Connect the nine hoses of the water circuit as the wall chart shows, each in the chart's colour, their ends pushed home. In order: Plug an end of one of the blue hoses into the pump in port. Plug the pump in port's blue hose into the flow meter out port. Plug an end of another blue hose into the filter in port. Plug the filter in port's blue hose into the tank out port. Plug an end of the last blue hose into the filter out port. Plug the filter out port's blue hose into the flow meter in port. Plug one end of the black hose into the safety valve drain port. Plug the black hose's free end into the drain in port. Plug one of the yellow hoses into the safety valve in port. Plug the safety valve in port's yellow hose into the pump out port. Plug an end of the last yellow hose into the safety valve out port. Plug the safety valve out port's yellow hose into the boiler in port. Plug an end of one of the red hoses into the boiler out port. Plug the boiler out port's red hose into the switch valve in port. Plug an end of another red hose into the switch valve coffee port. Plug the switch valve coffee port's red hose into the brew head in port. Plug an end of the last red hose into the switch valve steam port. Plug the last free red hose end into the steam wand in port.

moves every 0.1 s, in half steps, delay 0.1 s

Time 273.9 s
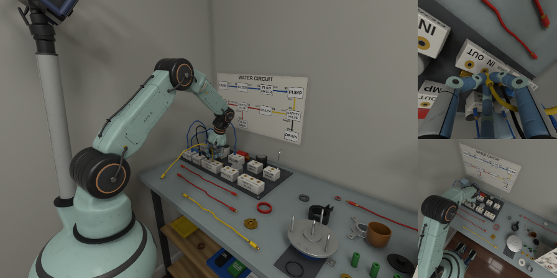C522 R498627506476595519429469563007t500490645i511507645m490506645e469516438

R499506504
R499506504
R500508503
R500508500
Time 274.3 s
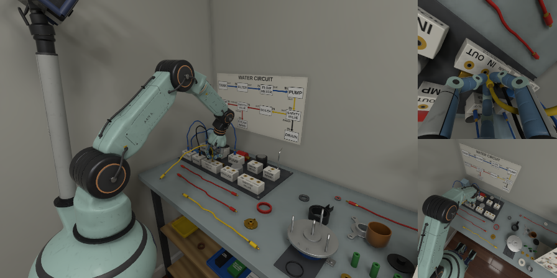C522 R498629507476595519429469563006t500492644i511507645m489506646e470517439

hold
R500508500
hold
hold
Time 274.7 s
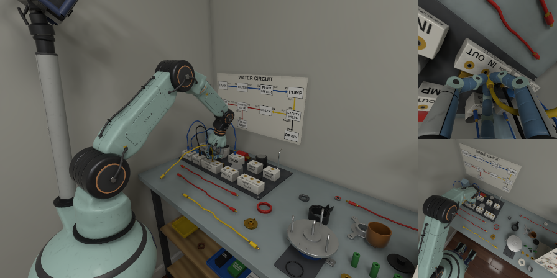C522 R498629507476595520429469563006t500492644i511507645m489506646e470517439

Rt500515491m529488479
hold
R498502499
R498494499
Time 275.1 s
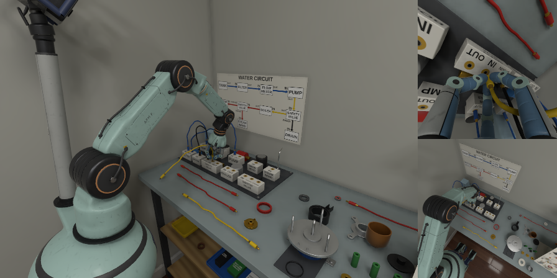C522 R498629507476595520429469563006t500492644i511507645m490506646e470518439

R494494498
R491496495
R494502495
R498506499
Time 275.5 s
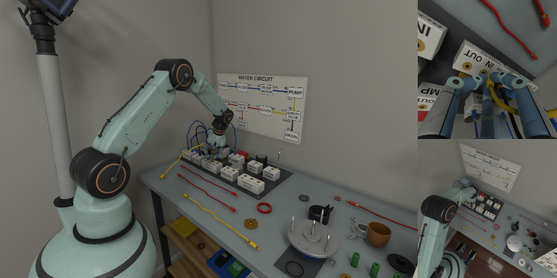C522 R497628506476595519429469563006t500492644i511507645m490506646e469516438

R500510500
R500510500t500514492i471487479
hold
Ri471487478
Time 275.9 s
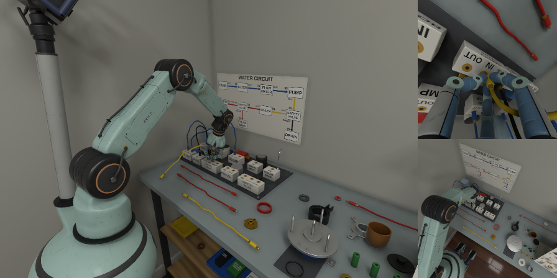C522 R497629506476595520429469563006t500492644i511507645m490506646e469516439

hold
hold
R500514500
R500518500m530489478
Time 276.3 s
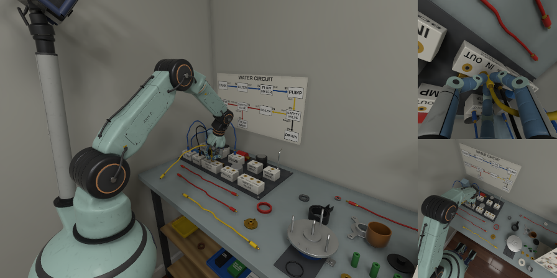C522 R497629506476595520429469563006t500492644i511507645m490506646e469516439

R500522500
R500526500t500517489i474484480m526484480
hold
R497526500
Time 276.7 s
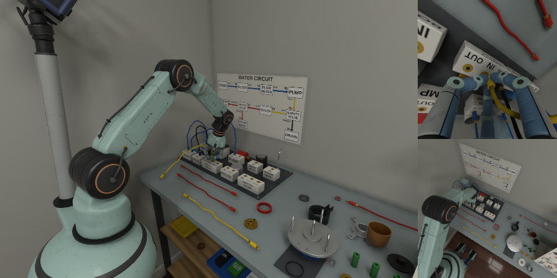C522 R497630506476595520429468563006t500494643i511508645m490507645e470517439

hold
hold
hold
R499500502
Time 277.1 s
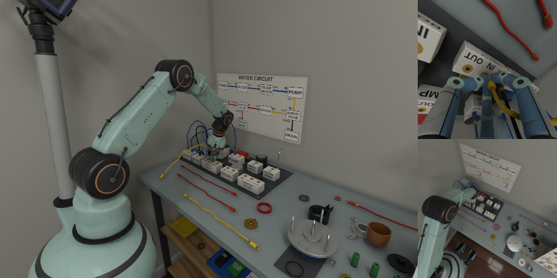C522 R497630506476595520429468563005t500495642i511509645m489506645e470517439

R498480499
R500480500
R500486500
R500496500
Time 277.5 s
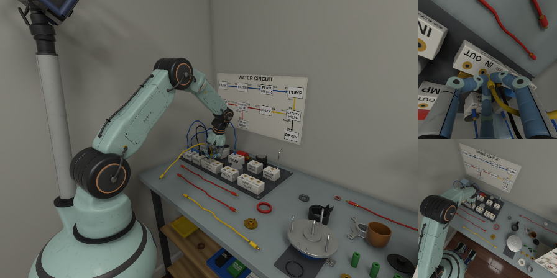C522 R497627506476595519429469563005t500494643i511508645m489505645e469515438

hold
hold
R500496500
R502492501499500502500
